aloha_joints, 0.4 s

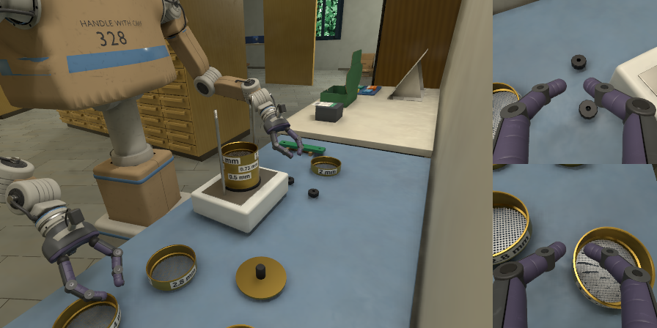R joints -40 34 -31 110 45 -19 113, 240 -381 53, 77 -20 -60, -19 -98 9, 18, tips 0 -18 146, 0 17 147. L joints 12 22 -18 84 -38 -21 113, 489 164 107, 62 -54 -57, -66 -75 0, 17, tips 0 17 146, 0 -17 147. Torso joints 598. Base. Camera 617 -617 461, -31 84 -44, 95 32 -6
[0.218, 0.385, -0.319, 1.463, -0.658, -0.366, 1.973, 0.14, 0.000, 0.017, 0.146, 0.000, -0.017, 0.147, -0.701, 0.601, -0.536, 1.917, 0.778, -0.332, 1.973, 0.15, 0.000, -0.018, 0.146, 0.000, 0.017, 0.147, 0.598, 0.000, 0.000, 0.000]

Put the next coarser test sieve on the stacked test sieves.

[0.218, 0.385, -0.319, 1.464, -0.658, -0.367, 1.973, 0.14, 0.000, 0.016, 0.146, 0.000, -0.017, 0.147, -0.645, 0.571, -0.567, 1.776, 0.758, -0.271, 2.037, 0.14, 0.000, -0.018, 0.146, 0.000, 0.017, 0.147, 0.597, 0.000, 0.000, 0.001]
